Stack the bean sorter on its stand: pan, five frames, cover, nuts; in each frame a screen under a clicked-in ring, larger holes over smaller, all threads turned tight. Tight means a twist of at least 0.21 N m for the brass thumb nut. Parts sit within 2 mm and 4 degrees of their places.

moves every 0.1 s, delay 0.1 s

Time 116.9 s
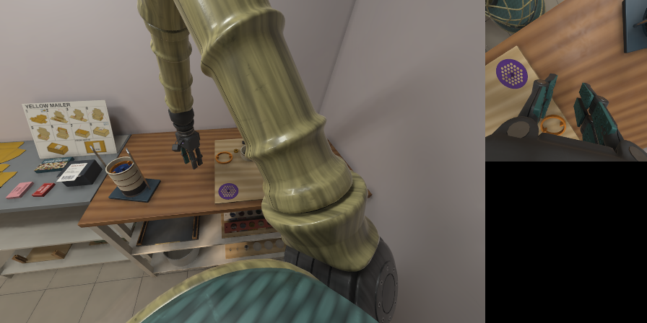C543 R456637393500600500426500568038e485478334 E456543

R549518482500517499500
R550518482500517500497
R549519482499517500495
R549520482499517499500
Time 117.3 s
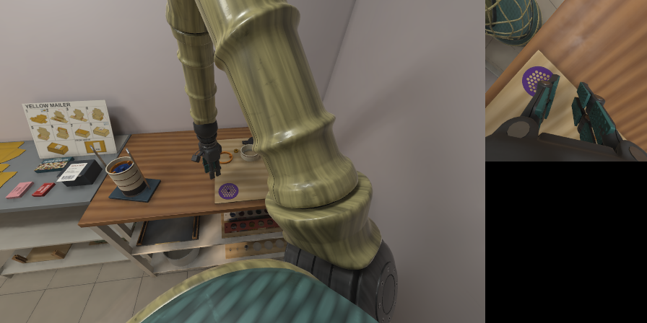C543 R478646385499600500447500585033e493477338 E456543

R541521485500513499500
R530522488500508499500
R519517493500504499500
R508508497500502500500
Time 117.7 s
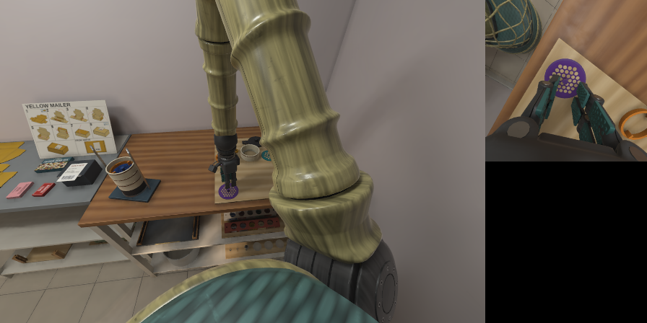C543 R492654379500600500459500591033e498481346 E456543

hold
hold
R499499500
hold
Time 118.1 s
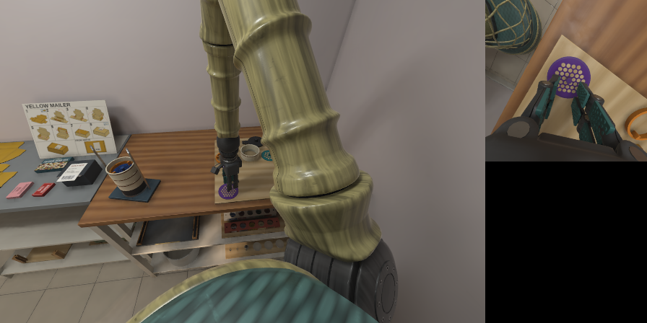C543 R492655379500600500459500591033e499481347 E456543

hold
R499500500
R499500500
hold
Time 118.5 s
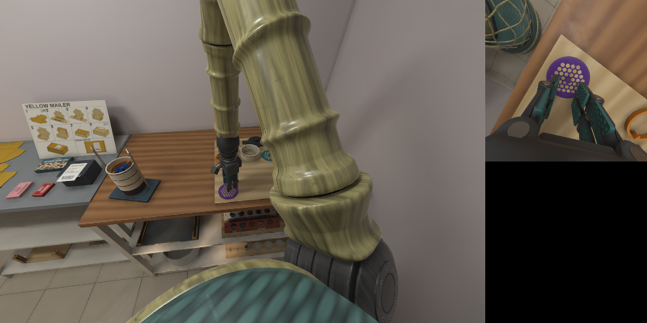C543 R492655380500600500459500591033e499481347 E456543

hold
R501510501
R501520501
R501523501
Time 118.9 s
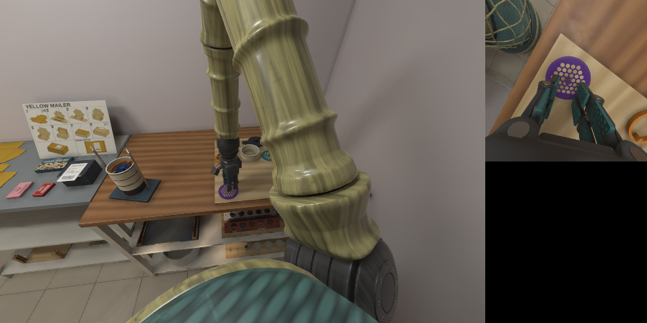C543 R492659380500600500459500591033e499484352 E456543

R500519501
R500509500
R499502499
hold
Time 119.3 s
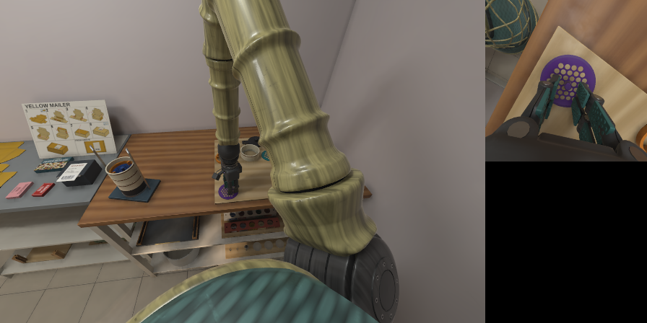C543 R492664380500600500459500591033e498489356 E456543

R500500499
R500500500500500500467
hold
hold
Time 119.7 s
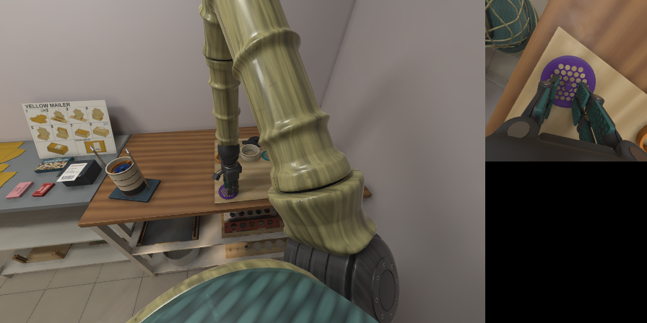C543 R492664380500600500459500591021e498489356 E456543

R500500499
hold
hold
hold
hold
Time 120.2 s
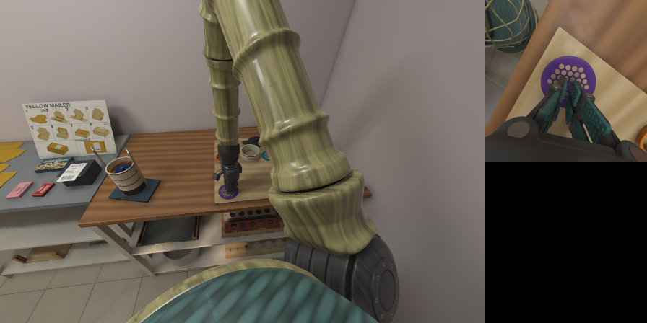C543 R492664380500600500459500591011e498488356 E456543

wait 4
R500485499
R501471501
R504462507
R509463517
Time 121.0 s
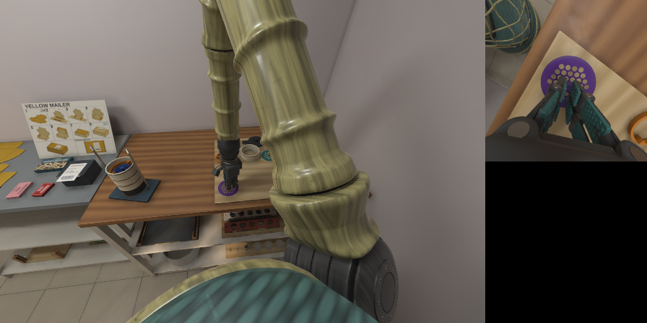C543 R493654381499600500459500591011e500481348 E456543

R514476533
R520493546
R523501551e515512522
R522501551e516513523
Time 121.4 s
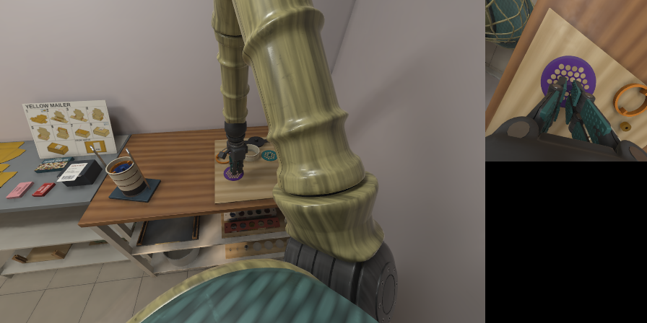C543 R501648399499600499459501591011e507480350 E456543

R522499550501501499500e514513522
R522499549
R522500549
R522501550
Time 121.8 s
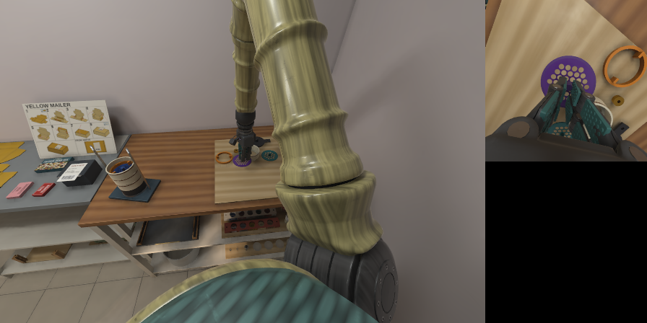C543 R511648421500600499460501592011e513486360 E456543

R522501550
R521500548
R517504538
R512507527501501500500
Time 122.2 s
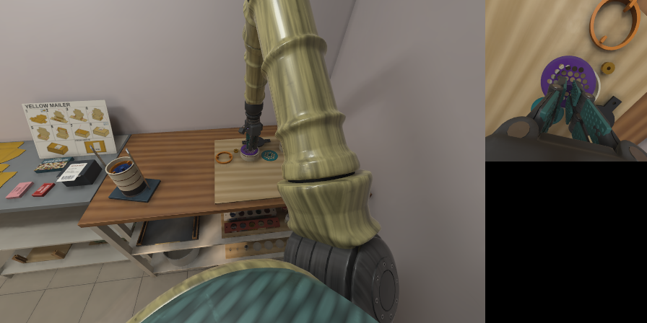C543 R520649441500600499460501592011e519495369 E456543

R506505513
R501501503
hold
hold
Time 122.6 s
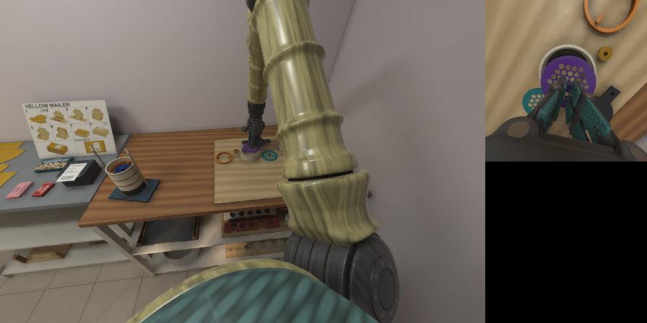C543 R522650445500600500461500592011e520497371 E456543

hold
R500500500
R498500498
R494501494
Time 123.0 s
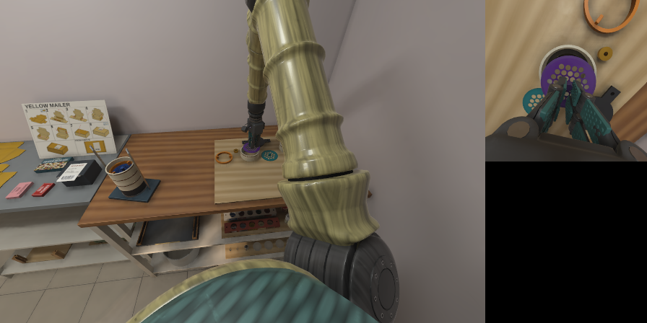C543 R521651444500600500461500592011e519497371 E456543

R493504493
R496506496
R499506499
R500506500
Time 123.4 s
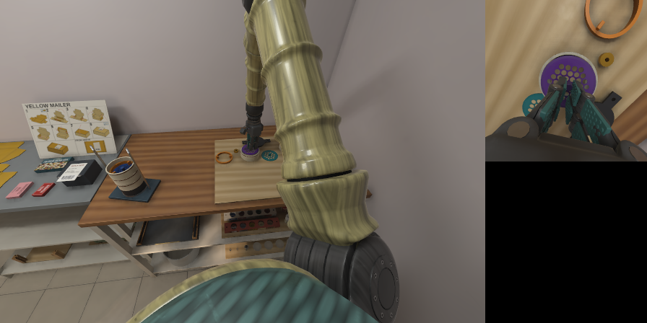C543 R520653443500600500461500592011e518498371 E456543

R499508499
R499512499
R499519498
R500521501
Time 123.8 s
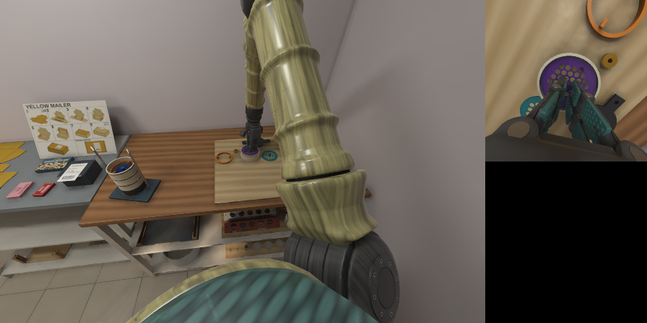C543 R520658443500600500461500592011e518501374 E456543

R501513501
R500503499
hold
R499500499
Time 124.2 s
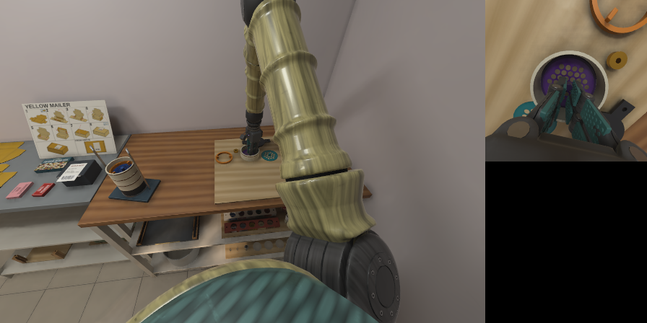C543 R520661443500600500461500592011e518504376 E456543

hold
R500500500500500500512
hold
hold
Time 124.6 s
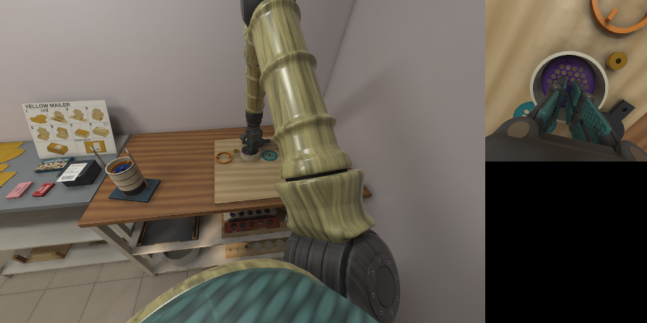C543 R520662443500600500461500592023e518504376 E456543

hold
R500496499
R500489499
R500483499
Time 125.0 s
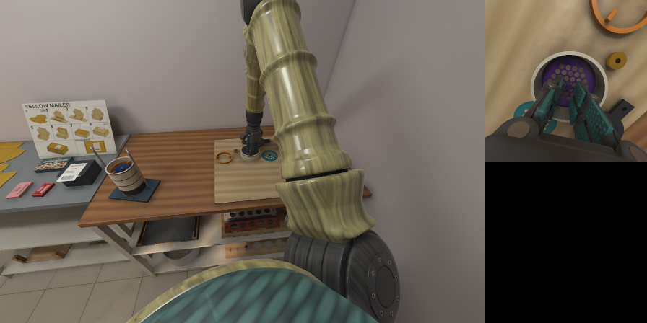C543 R520660443500600500461500592023e518502375 E456543

R500478499
R493478498500500500503
R482480496
R469486495500500500503
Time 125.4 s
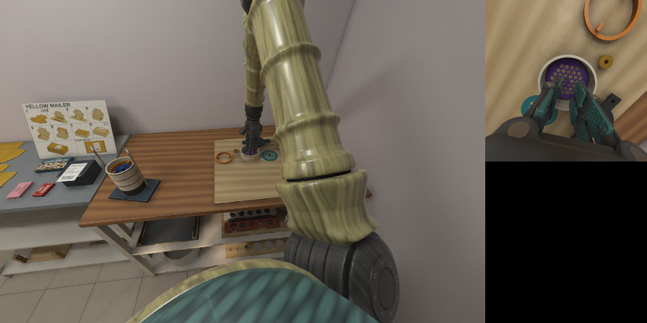C543 R516651442500600500461500592026e515496370 E456543

R459494493e476497490
R454500491500499500503e472501492
R453501491e469503491
R454501492500500500500e470504491
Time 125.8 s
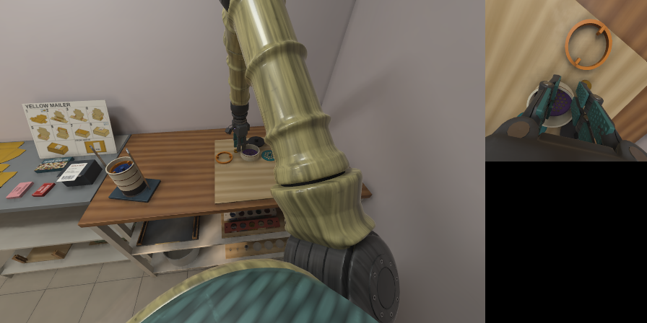C543 R497650439500600500460500592031e503496365 E456543

R455503491e472506492
R462507492500500500503e476508495
R475513495
R486514498
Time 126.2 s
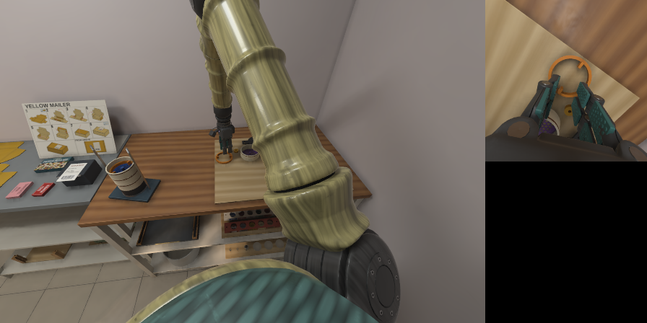C543 R481653436501600500460500592034e492500364 E456543

hold
hold
hold
hold
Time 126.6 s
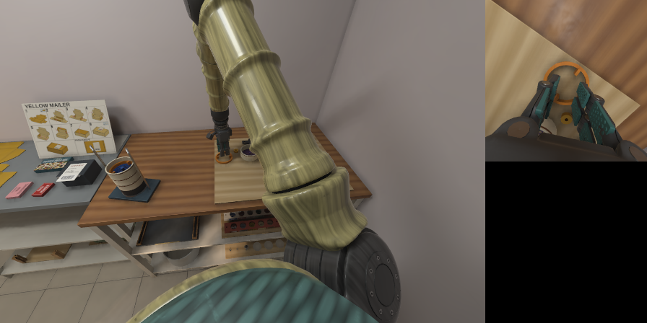C543 R480655436500600500460500592034e491501364 E456543

hold
R500511500
R500521500
R500523500
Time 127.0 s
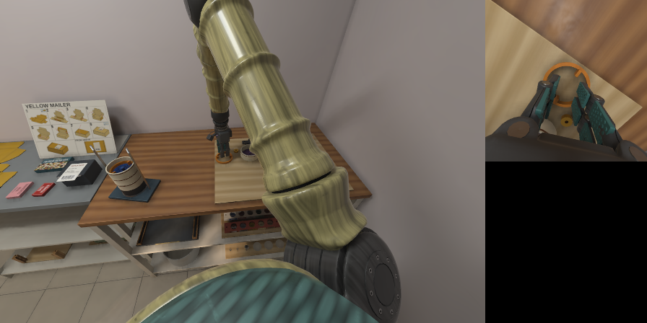C543 R480659436500600500460500592034e491504366 E456543

R500518500
R500510500
R500502500500500500523
hold
